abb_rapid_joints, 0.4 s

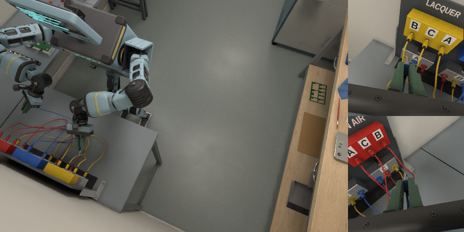R joints 141 30 -113 123 60 -98 -58, 520 -192 1102, 69 -42 -59, -52 -85 -1, 11. L joints 147 33 -122 116 55 -74 -75, 585 192 1105, 78 21 -59, 26 -97 -1, 11. Torso joints 445. Base. Camera 662 726 2174, -35 -15 -92, -39 92 0
T_ROB_R: MoveAbsJ [141.1,29.7,-113.1,122.8,60.5,-98.4,-58.4], vmax, fine, tool0;
T_ROB_R: g_MoveTo 10.8;
T_ROB_L: MoveAbsJ [146.6,32.9,-122.4,116.3,55.3,-74.4,-74.8], vmax, fine, tool0;
T_ROB_L: g_MoveTo 10.6;
Set_torso [444.8];
Set_base [0.0,0.0,0.0];

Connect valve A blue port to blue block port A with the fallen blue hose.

T_ROB_R: MoveAbsJ [140.1,22.6,-110.4,114.1,59.0,-90.4,-67.1], vmax, fine, tool0;
T_ROB_R: g_MoveTo 0.3;
T_ROB_L: MoveAbsJ [135.7,37.5,-125.4,115.3,38.8,-60.2,-79.0], vmax, fine, tool0;
T_ROB_L: g_MoveTo 0.4;
Set_torso [445.9];
Set_base [0.0,0.2,0.0];
